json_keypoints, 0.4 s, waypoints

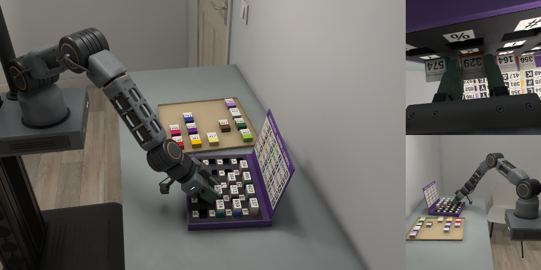R 557 -402 57, 68 -7 -73, 10 99 0, 33. Base. Camera 383 -1138 804, 15 79 -59, 98 -18 2
{"arm": {"points": [475.2, -393.2, 144.6, 554.1, -428.4, 57.2, 559.5, -375.3, 57.0]}, "base": [0.0, 0.0, 0.000]}

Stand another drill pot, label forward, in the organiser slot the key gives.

{"arm": {"points": [474.8, -393.9, 141.2, 553.6, -433.5, 53.9, 560.0, -370.4, 54.1]}}
